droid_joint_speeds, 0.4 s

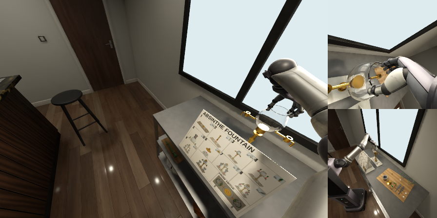R joints 131 51 47 53 78 106 -81, 492 -511 366, 0 0 -100, -37 -93 0, 64, tips 13 2 105, 18 79 105, 3 78 106, -10 74 102. Torso joints 826. Base. Head 0 41. Camera 136 -4 688, 75 0 -66, 0 -100 0

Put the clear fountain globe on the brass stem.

[-0.02, 0.04, -0.01, 0.07, 0.00, -0.03, 0.05, 0.39, 0.000, 0.000, 0.000, 0.000, 0.000, 0.000, 0.000, 0.000, 0.000, 0.000, 0.000, 0.000, 0.000, 0.000, 0.000, 0.000, 0.00, 0.00]
